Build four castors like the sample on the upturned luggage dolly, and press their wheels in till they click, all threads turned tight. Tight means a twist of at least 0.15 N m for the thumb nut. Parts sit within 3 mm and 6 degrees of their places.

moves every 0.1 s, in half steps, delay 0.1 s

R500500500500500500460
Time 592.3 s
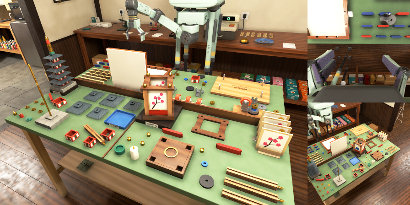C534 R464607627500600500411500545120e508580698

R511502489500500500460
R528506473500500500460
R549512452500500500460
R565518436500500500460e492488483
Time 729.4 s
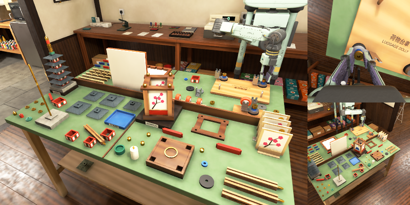C534 R663641511500600500402500522024e610582584

R502500502500620500500e500498502
R502500502500620500500e498504502
R504500503500622498500e498508500
R504500501500624498500e500502500
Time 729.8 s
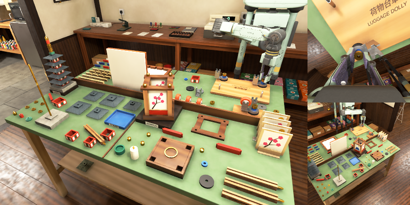C534 R663641511500600500452500588023e610581584

R504500501500622500500e504488501
R504498501500622500500e499494504
R504498501498612498500
R504498501498576498500
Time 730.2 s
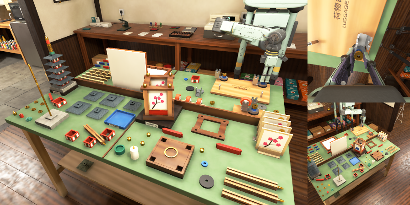C534 R663641511499600500536500593023e610580584

hold
R504498499500504500500
hold
hold
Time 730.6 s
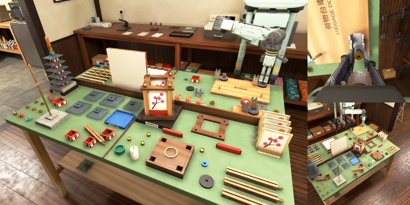C534 R663642511500600500557500582023e611578585

R502498498500450498510
R502498498500402498506
R504498499498380500500e484554486
R502500500498380500500
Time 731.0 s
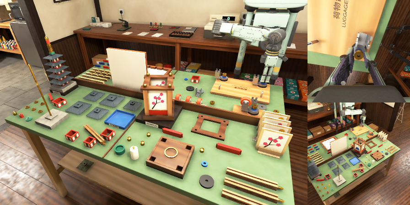C534 R663641511500600500517500599030e609583584

R500500502500378500500
R498502500502380500500e490548483
R500502500500380500500e496534485
R500500500500378500500e501506494
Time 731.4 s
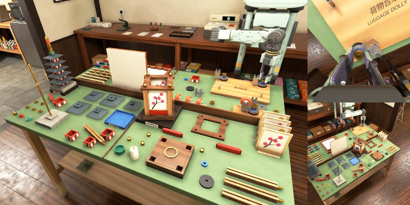C534 R663641511500600500435500576030e607594581

R500500500500378500500e500500498
R500500500500378502500e502490500
R500500500500378500500e498508498
R500500500500378500500e502494500
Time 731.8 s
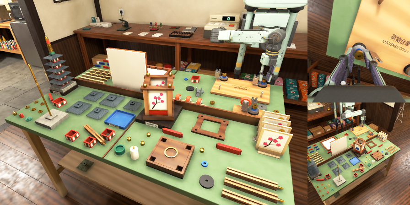C534 R663641511500600500400500499030e607595580

R500500500500380500500e500502498
R500500500500378500500e500498500
R500500500500378500500e500502498
R500500500500388500500e500496502
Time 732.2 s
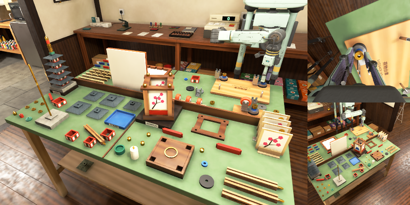C534 R663641511500600500436500423030e607596580

R500500500500426500500
R500500500500470500500
hold
hold
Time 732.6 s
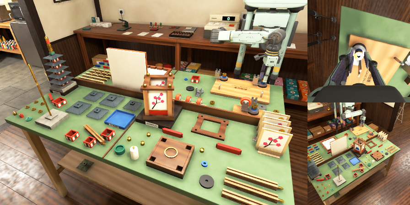C534 R663641511500600500475500403030e607596580

R500500500500550500490e503476510
R500500500500598500500
R500500500500618500500e510450517
R502500502500618500500
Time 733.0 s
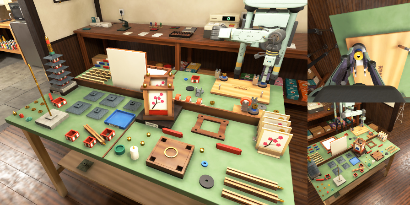C534 R663641511500600500444500417024e607591581

R502500502500622500500e516444516
R502500502500624500495e509468509
R502500502500620500500e505484505
R502500502500620498500e500504498
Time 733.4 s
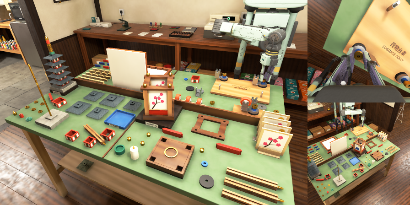C534 R663641511500600500400500499023e610582584

R502498502500624498500e502496502
R504498501500620498500e498504498
R504498501500618500500e498502500
R504498501500618498500e498508498
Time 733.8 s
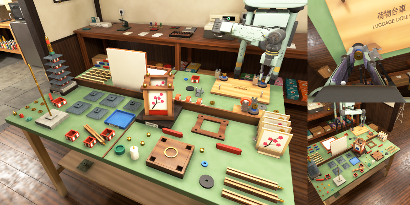C534 R663642511500600500435500576023e610582584

R504498501500622498500e502496502
R504498501500622498500e500502500
R504498501500622500500
R502498498500612500500
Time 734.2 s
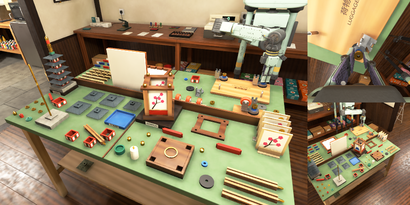C534 R663642511500600500517500599023e610582584

R502498498498572500500
R502498498498528500500
hold
hold
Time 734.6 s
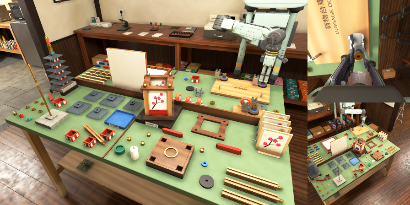C534 R663642511500600500556500583023e612577586

R502498498500450500510
R502498498500402500506
R502498498500380498500e482554485
R500500500500376498500
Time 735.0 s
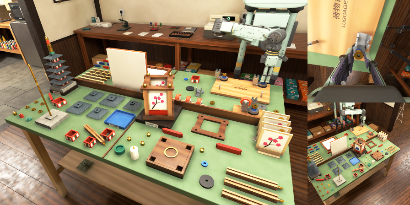C534 R663641511500600500517500599033e610582584

R500500500500378500500
R500502500500378500500e490548485
R500502500500378500500
R500500500500378500500e496512497
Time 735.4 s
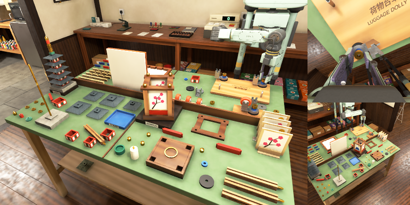C534 R663641511500600500435500576030e607593581

R500500500500378500500e498506498
R500498500500380500500e500496500
R500500500500380500500e500500500
R500500500500380500500e500502498
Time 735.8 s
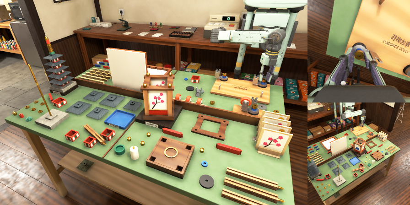C534 R663641511500600500400500499029e607595580

R500500500500380500500e500500500
R500500498500380500500e498500502
R500500500498380500500e501492504
R500500500500384500500
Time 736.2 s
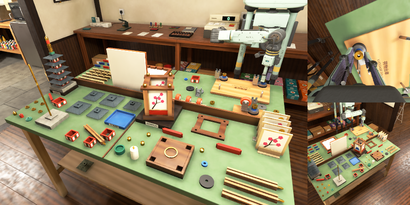C534 R663641511500600500435500424029e607595580

R500500500500426500500e499512496
R500502500500472500500
R500500500
hold
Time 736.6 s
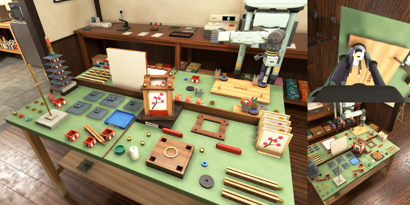C534 R663641511500600500474500403029e607597580

R500500500500510500491
R500500500500550500500
R500500500500592500500e507462511
R500500500500616500500
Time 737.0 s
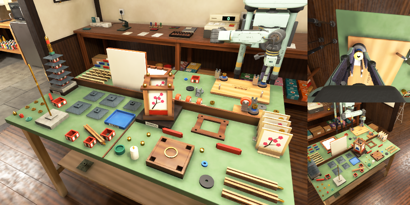C534 R663641511500600500453500412024e607596580

R500500502500622500500e512448518
R502500502500622500495
R502498502500622500500e516446514
R502498502500620500500e507476505
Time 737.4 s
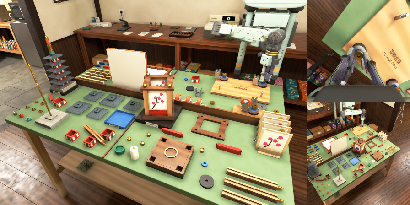C534 R663641511500600500402500479023e609586583

R502498502500620500500
R502498500500620498500e500502498
R502498500500622498500e500502498
R502498500500620498500e498508498
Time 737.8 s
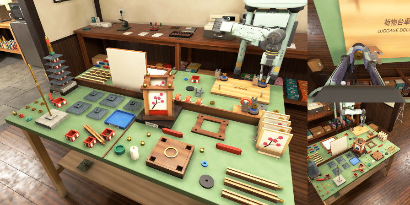C534 R663642511500600500420500560023e610581584

R502498500500620500500e500498500
R504498501500624500500e498502500
R504498501500622500500
R502498500500622498500e506488501
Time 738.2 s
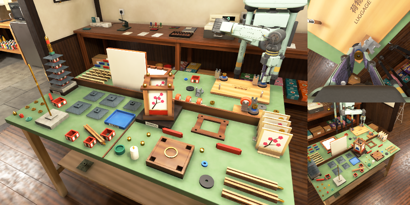C534 R663642511499600500495500600023e610581584

R502498500498614498500e503492506
R502498498498572500500
R502498498500528500500
hold
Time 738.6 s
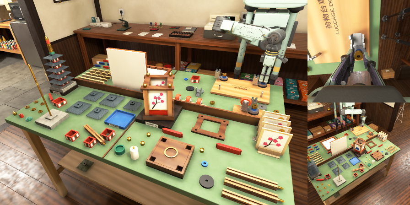C534 R663642511500600500556500583023e611579585

hold
R502498498500450500510
R502498498500402500506
R502498498500378498500e484552486
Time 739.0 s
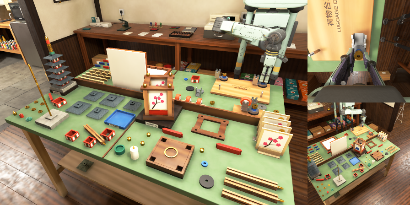C534 R663641511500600500537500593026e610580585

R500500500500378500500
R500500500500378500500
R500502500500380500500
R500500500500378500500e495528491
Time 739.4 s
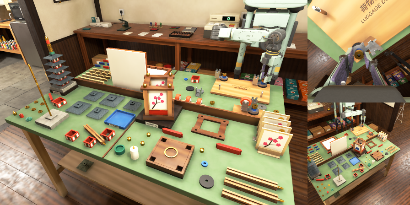C534 R663641511500600500453500588030e607591581

R500500500500380500500e500502498
R500500500500380500500e501504496
R500502500500378500500e500500500
R500500500500378500500e498506498
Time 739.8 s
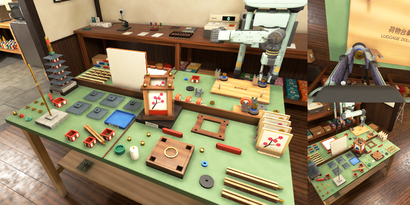C534 R663641511500600500405500532030e607595580

R500498502500378500500e502492502
R500500500500380500500e500502498
R500500500500378502500e502490500
R500500498500380500500e498502500
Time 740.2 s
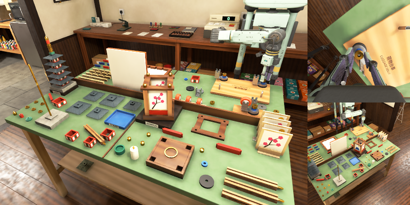C534 R663641511500600500421500439030e607595580

R500500500500386500500e500502498
R500500500500426500500
R500500500500472500500e500496502
hold
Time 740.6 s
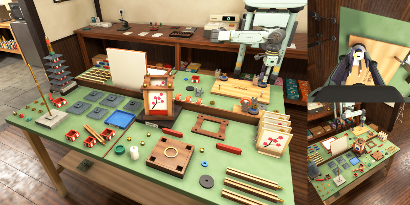C534 R663641511500600500474500403030e607596580

hold
R500500500500550500490
R500500500500598500500e506464513
R500500500500620500500
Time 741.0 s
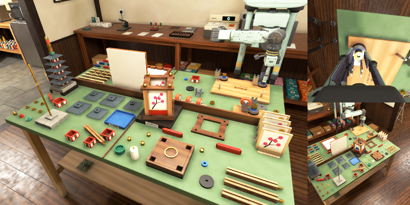C534 R663641511500600500453500412027e607594580

R500500502500618500500e512448518
R500500502500618500500
R502500502500620500495e509468509
R502500502500620500500e505484505
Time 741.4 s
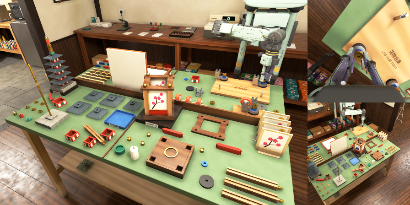C534 R663641511500600500403500477023e609584583

R502500502500624500500e502494502
R502500502500622498500e504494503
R504500503500620498500e500504498
R504498501500620498500e502496500
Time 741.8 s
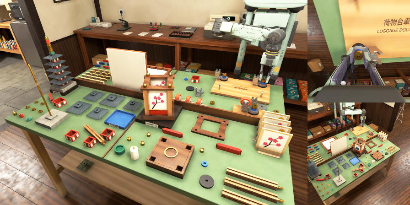C534 R663641511500600500420500561023e610581584

R504498501500620498500e498506498
R504498501500622498500e500500500
R504498501500620500500e496508497
R504498499500620500500
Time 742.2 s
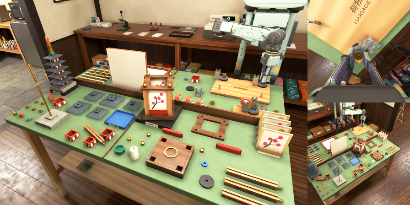C534 R662642511500600500484500599023e610582584

R504498499500612498500
R504498499498574498500
R502498498498528500500
hold
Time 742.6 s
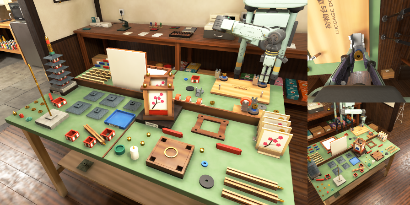C534 R663642511500600500556500583023e611578585

hold
R502498498498450500510
R502498498498402500506e485544488
R502498498500378500500
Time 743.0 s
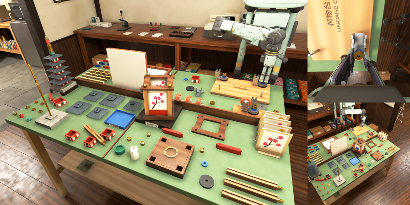C534 R663641511500600500537500593026e611579585

R500500500500378500500
R500502500500380500500e488550486
R500502500500380500500
R502500500500380500500
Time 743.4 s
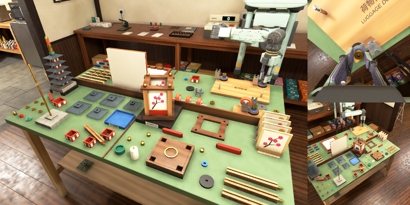C534 R663641511500600500453500588030e607590582

R500500498500380500500e499512494
R500500500500380500500e502496498
R500498500500378502500e502492500
R500500500500376500500e500502498
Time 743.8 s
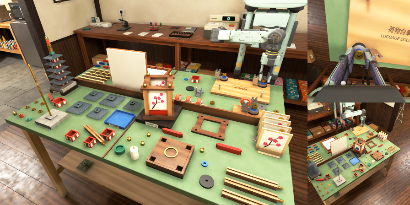C534 R663641511500600500402500521030e607595580

R500500500500378500500e502492500
R500500500500378500500e500498500
R500500500500382500500e498508498
R500500500500380500500e500500500
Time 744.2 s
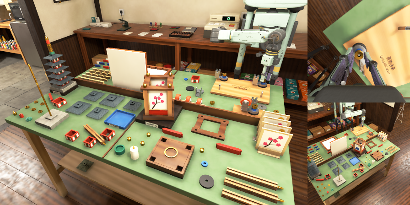C534 R663641511500600500421500438030e607595580

R500500500500388500500e498506500
R500500500500426502500
R500502500500470500500
R500500500
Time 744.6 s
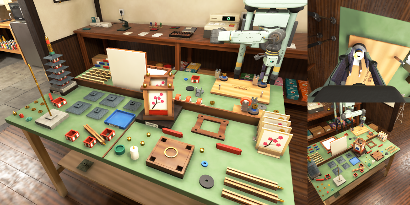C534 R663641511500600500474500404030e607596580

hold
hold
hold
R500500500500548500490
R500500500500596500500e506462513
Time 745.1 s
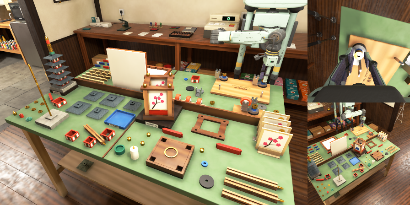C534 R663641511500600500474500403030e607597580

R500500500500618500500
R500500502500620500500e512448516
R500500502500624500500
R502500502500622500495
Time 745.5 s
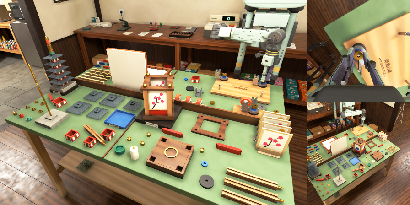C534 R663641511500600500415500448024e608588582

R502500502500622500500e507476507
R502500502500622498500
R502500502500622498500e502498500
R504500503502620498500e498504498
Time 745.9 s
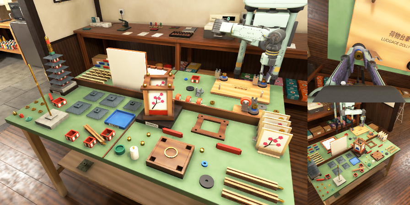C534 R663641511500600499405500532024e610581585

R504500501500622498500e497510496
R504500501500620498500e500500500
R504500501500620500500e500500498
R504500501500622500500
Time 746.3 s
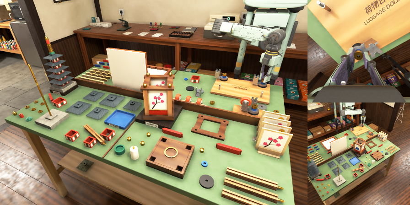C534 R662641511500600500462500593024e610582584

R504498499500620498500e507480505
R504498499498616498500e503490504
R502498498498574500500
R502498498500530500500
